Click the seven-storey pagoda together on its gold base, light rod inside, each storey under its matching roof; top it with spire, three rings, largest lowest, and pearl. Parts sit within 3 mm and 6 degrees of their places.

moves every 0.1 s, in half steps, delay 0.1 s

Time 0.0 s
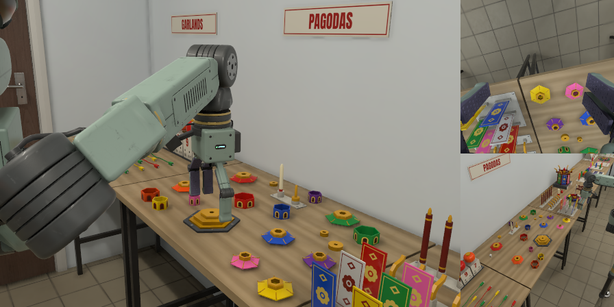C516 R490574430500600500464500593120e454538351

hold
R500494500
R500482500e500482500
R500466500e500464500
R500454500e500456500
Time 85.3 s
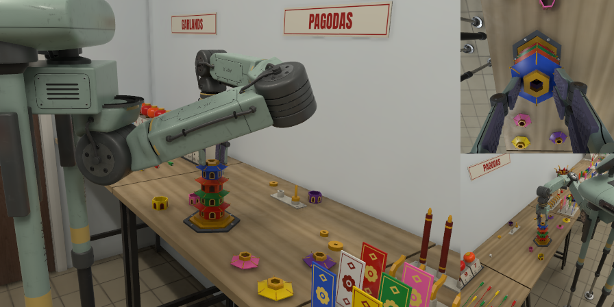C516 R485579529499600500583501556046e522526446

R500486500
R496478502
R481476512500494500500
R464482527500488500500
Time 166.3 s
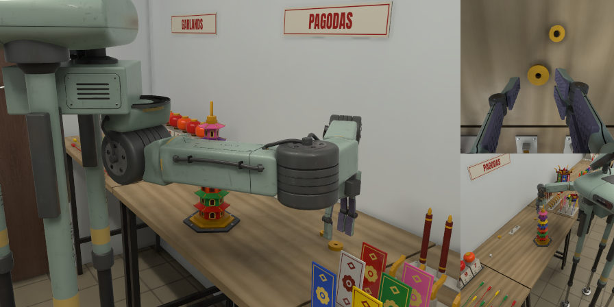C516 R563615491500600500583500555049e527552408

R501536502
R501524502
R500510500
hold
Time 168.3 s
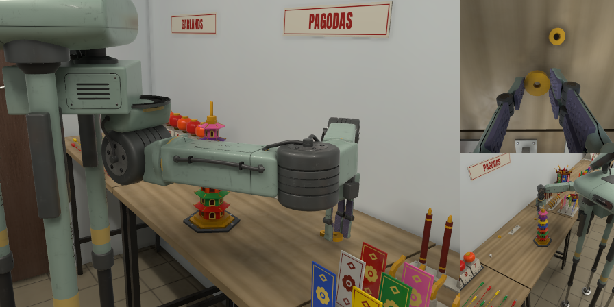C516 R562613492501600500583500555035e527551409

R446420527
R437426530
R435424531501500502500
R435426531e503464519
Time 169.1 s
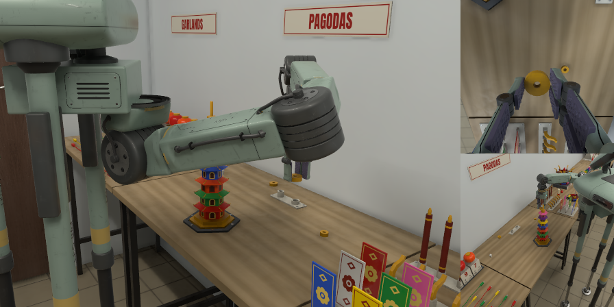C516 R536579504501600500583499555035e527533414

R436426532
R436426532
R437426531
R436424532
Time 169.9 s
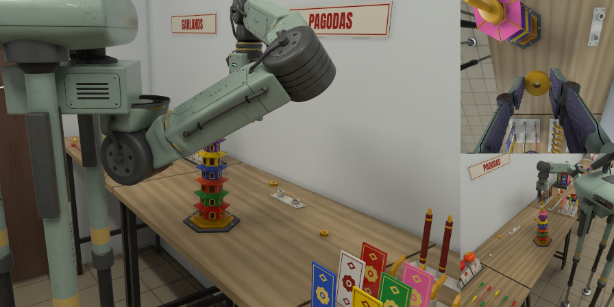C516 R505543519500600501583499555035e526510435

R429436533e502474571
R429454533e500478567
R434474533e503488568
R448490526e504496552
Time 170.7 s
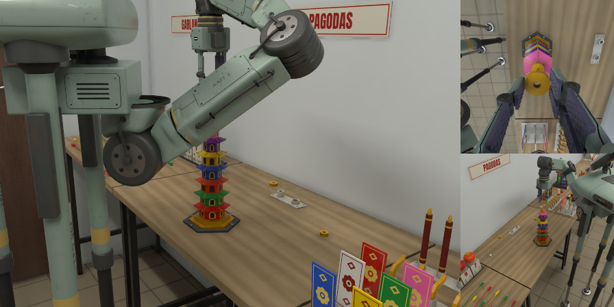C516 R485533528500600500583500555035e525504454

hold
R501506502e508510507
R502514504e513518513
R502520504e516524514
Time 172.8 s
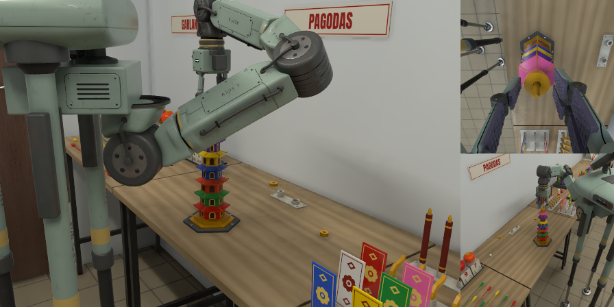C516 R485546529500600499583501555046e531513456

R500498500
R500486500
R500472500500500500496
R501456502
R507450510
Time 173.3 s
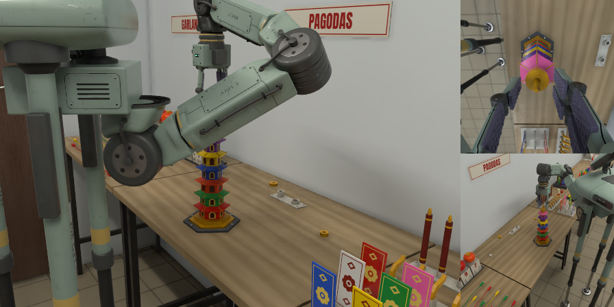C516 R486540529500600500583500555042e530511457

R523462533
R540482558
R551512575
R556536579
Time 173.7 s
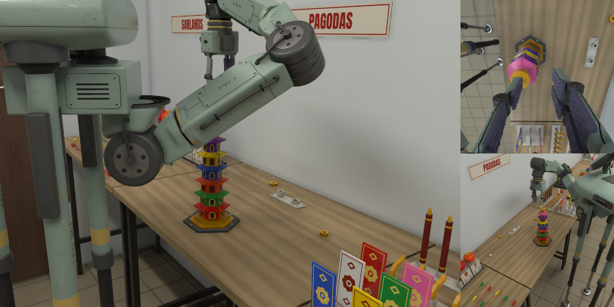C516 R492535538499600499583501555042e528509462

R553558574
R550574569
R546580564
R544582565
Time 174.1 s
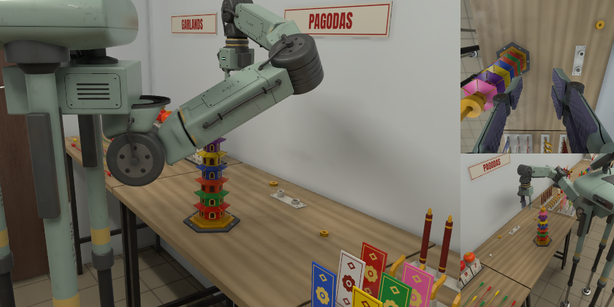C516 R503548554499600499583501555042e530514472

R543582563
R545586562
R545586562
R543582563
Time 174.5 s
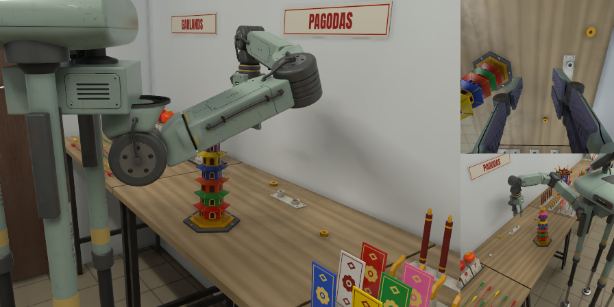C516 R512566568499600499583502555042e533523482

R543582563
R542582562
R542584562
R543584563
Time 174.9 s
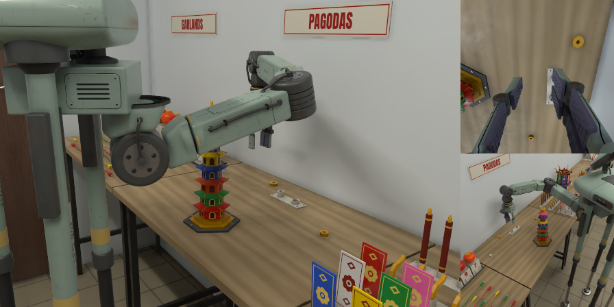C516 R522586583499600499583501555042e532535495

R546584564
R545584562
R541578560
R536570554
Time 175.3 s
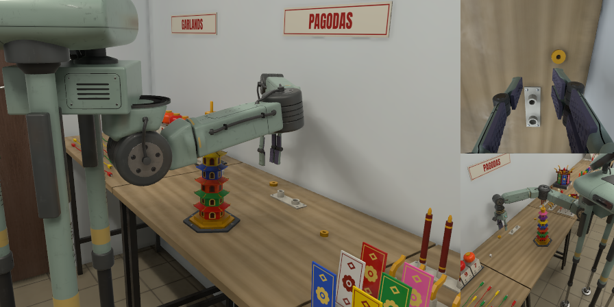C516 R531602595499600499583502555042e529543504

R526552538
R516534523
R508514512
R502506504
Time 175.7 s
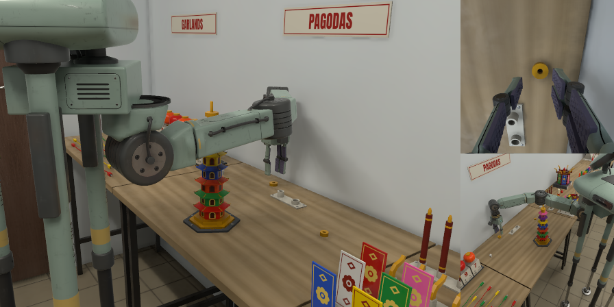C516 R536611603499600499583501555042e524550514

hold
hold
R501510502
R500522504
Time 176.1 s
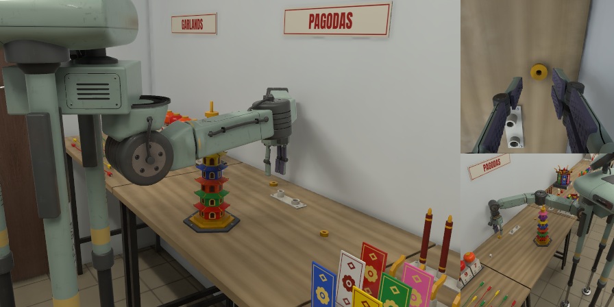C516 R536612603500600500583501555042e523550514

R499536507
R501542506502500499500
R499532503
R500520500
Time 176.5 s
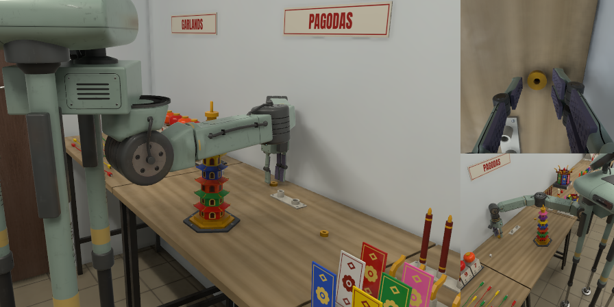C516 R536619604500600500583500555042e523554515

R500510500
hold
hold
R500500500500500500460
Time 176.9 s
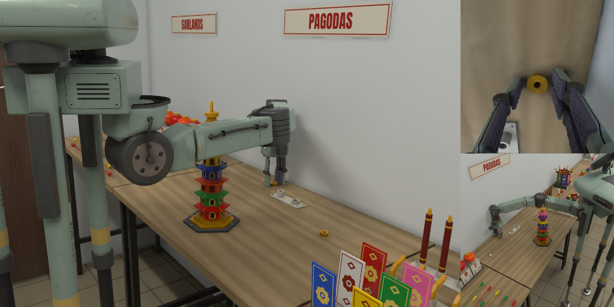C516 R536621604500600500583500555042e523555515

R500500500500500500460
R500500500500500500460
hold
hold
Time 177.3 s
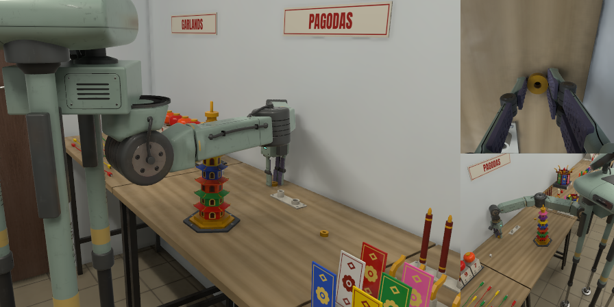C516 R536621604500600500583500555028e523555515

hold
hold
hold
hold
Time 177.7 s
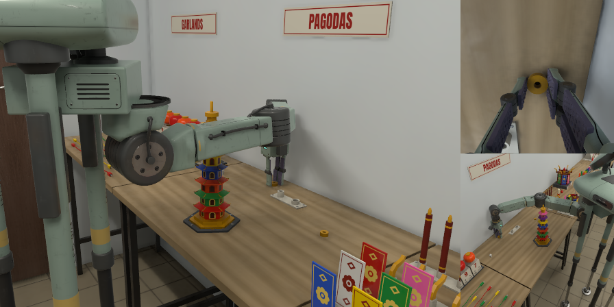C516 R536621604500600500583500555027e523555515

hold
R500486500
R499470498
R494446492
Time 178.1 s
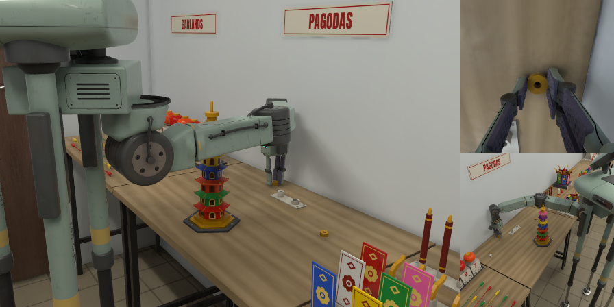C516 R536618604500600500583500555027e523554514

R487428482
R475420463
R464420446
R458422438
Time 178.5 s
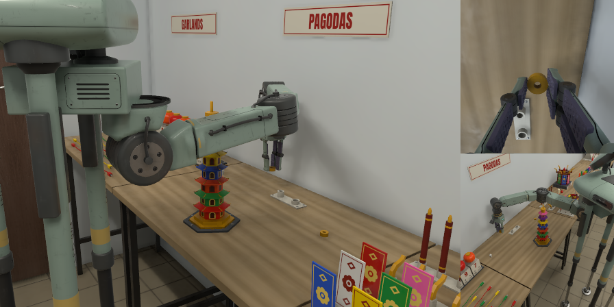C516 R532604598501600501583499555027e526547509

R457426437
R457426437e518462446
R457424437e513464451
R457426437
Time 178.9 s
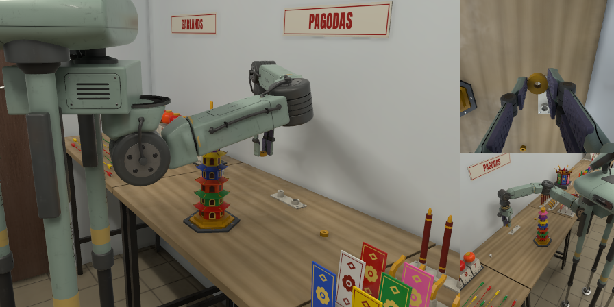C516 R522587584501600501583499555027e532537496

R457424437
R457424437
R455424438
R455424438
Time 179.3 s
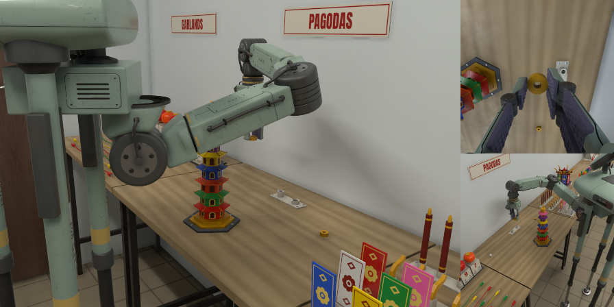C516 R512569568501600501583499555027e534526482

R457422437
R457424437
R455424438
R455424438498498501500
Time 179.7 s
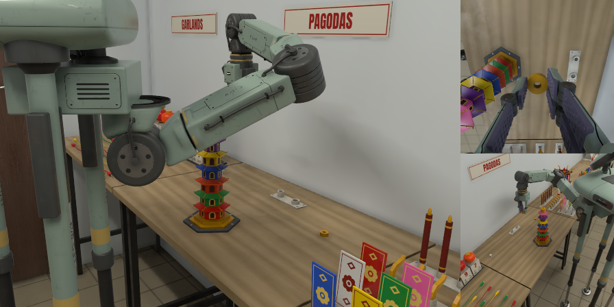C516 R504554556501600501583499555027e532519475

R457426437
R456426435
R455432433
R452452432
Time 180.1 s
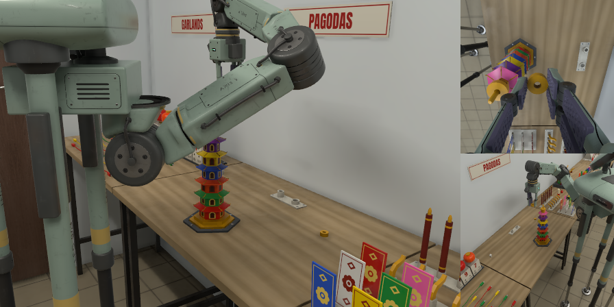C516 R494538542501600501583499556027e529511466

R453472434
R466488450
R478498471
R489502488
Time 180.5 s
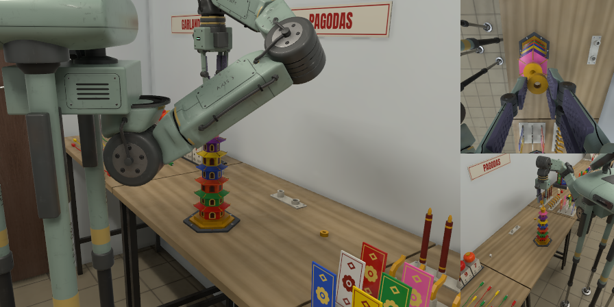C516 R486533529501600500583499556027e527507457

hold
hold
hold
R500506500
R500512500
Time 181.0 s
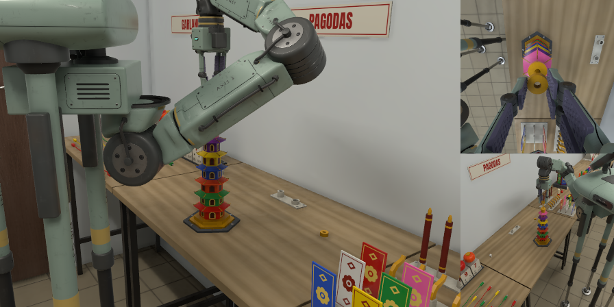C516 R485533528500600500583500556027e527507457

R500516500
R500516500
R500518500
R500520500
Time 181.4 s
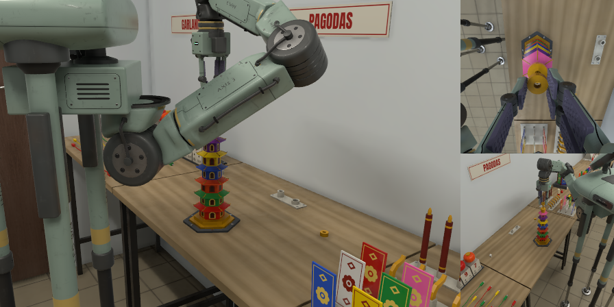C516 R485536528500600500583500556027e528509456

R501526502
R501530502
R500526500
R499516498e508514503
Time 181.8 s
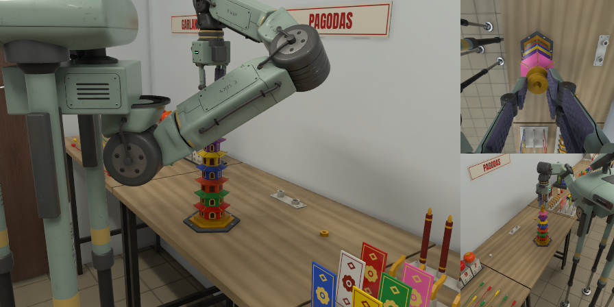C516 R485543529500600500583500556027e530511456

R500508500e506510504
hold
hold
hold
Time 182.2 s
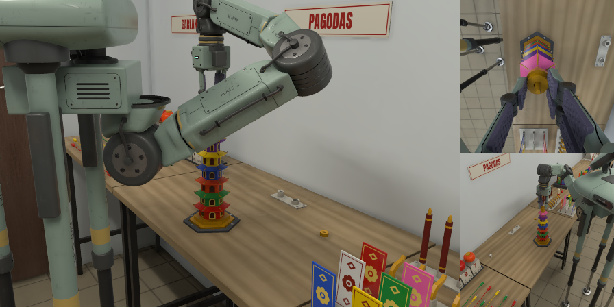C516 R485544528500600500583500556027e531513456

R500500500
R500498500498500501512
hold
hold
hold
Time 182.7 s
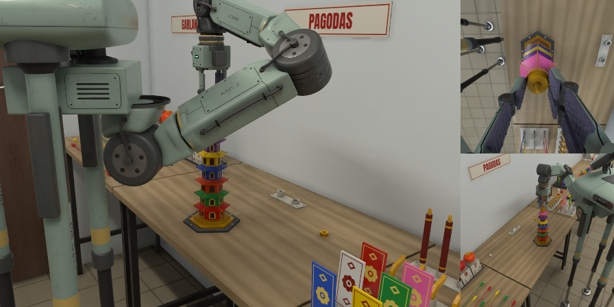C516 R485544528500600499583501556039e531513457

R500498500
R500486500
R502472499501500502496
R507462496
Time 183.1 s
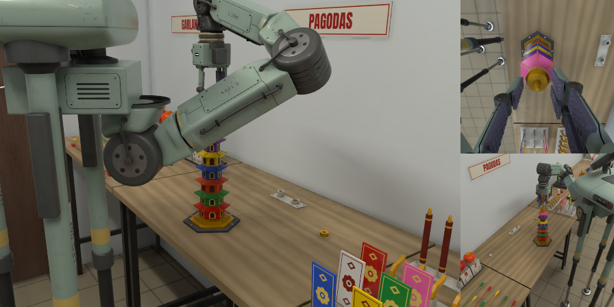C516 R485542528500600499583501556039e530512457

R521460494500500500500
R547482487
R569514481
R576546477
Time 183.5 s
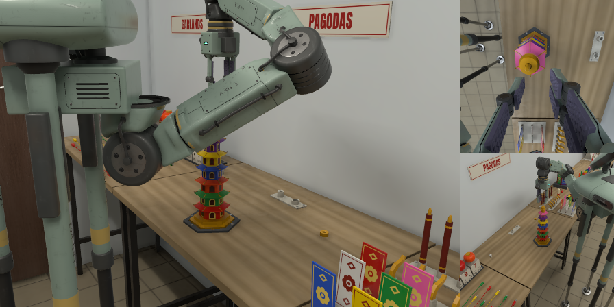C516 R493536526499600500583501556035e530512454

R576570477e516548443
R570580478e506536436
R570582478e498526434
R569580481e494522440
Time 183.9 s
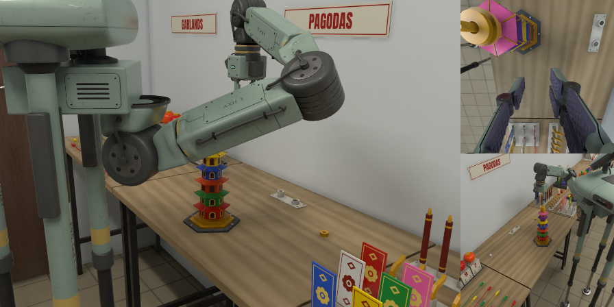C516 R509551522499600499583501556035e534522443

R571582480e499536449
R568582479e503546458
R566580480e495524458
R569582481e492520462
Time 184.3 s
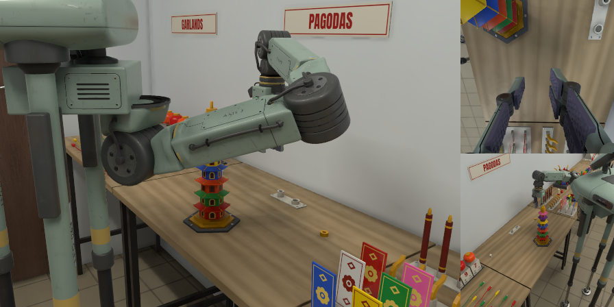C516 R524570518499600499583501556035e534529432

R571582480
R568582479
R566580480
R569580481
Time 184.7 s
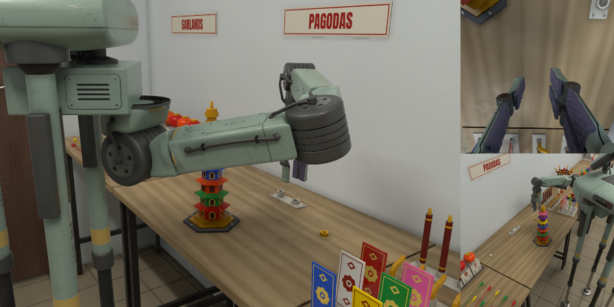C516 R542590513499600499583501556035e533540424

R569580481
R564576481
R557568485
R540546491
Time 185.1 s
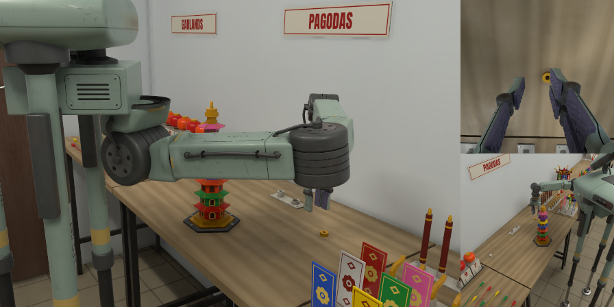C516 R554605509499600499583502556035e534547422

R526528494
R512512496
hold
R500500500
